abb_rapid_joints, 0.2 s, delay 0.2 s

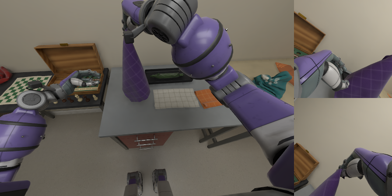R joints 78 23 -46 123 19 -79 44, 533 25 1214, 56 25 -79, 72 32 62, 0, tips 15 48 124, 28 49 125, 6 53 126, -10 43 56. L joints 18 41 4 109 95 -42 30, 486 198 1041, 16 -95 -26, -99 -16 0, 26, tips 15 -26 124, 24 -67 125, 6 -67 125, -10 -40 66. Torso joints 485. Base. Head -5 55. Camera 129 -6 1366, 57 -5 -82, -9 -100 0
T_ROB_R: MoveAbsJ [78.4,22.7,-46.2,123.4,19.3,-79.3,44.0], vmax, fine, tool0;
T_ROB_R: g_MoveTo 0.0;
T_ROB_R: Set_thumb [15.3,47.5,124.3];
T_ROB_R: Set_index [27.6,49.4,125.5];
T_ROB_R: Set_middle [6.5,52.8,125.9];
T_ROB_R: Set_ring [-9.9,42.8,56.1];
T_ROB_L: MoveAbsJ [17.7,41.4,3.6,109.0,94.6,-42.0,30.3], vmax, fine, tool0;
T_ROB_L: g_MoveTo 25.7;
T_ROB_L: Set_thumb [14.9,-26.2,123.9];
T_ROB_L: Set_index [23.9,-67.0,125.0];
T_ROB_L: Set_middle [6.1,-66.9,124.9];
T_ROB_L: Set_ring [-9.8,-40.4,65.6];
Set_torso [485.3];
Set_base [0.0,0.0,0.0];
Set_head [-4.9,54.9];

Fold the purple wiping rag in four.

T_ROB_R: MoveAbsJ [77.9,25.4,-44.8,123.0,25.3,-73.6,40.7], vmax, fine, tool0;
T_ROB_R: Set_thumb [18.4,76.4,109.8];
T_ROB_R: Set_index [19.1,35.3,119.1];
T_ROB_R: Set_middle [5.0,38.2,118.1];
T_ROB_R: Set_ring [-9.8,42.0,55.8];
T_ROB_L: MoveAbsJ [17.6,41.4,3.6,109.0,94.6,-42.0,30.2], vmax, fine, tool0;
T_ROB_L: g_MoveTo 25.8;
T_ROB_L: Set_thumb [15.0,-26.0,124.0];
T_ROB_L: Set_index [23.9,-66.6,125.0];
T_ROB_L: Set_middle [6.0,-66.4,124.8];
T_ROB_L: Set_ring [-9.8,-40.6,65.2];
Set_base [0.0,-0.2,0.0];
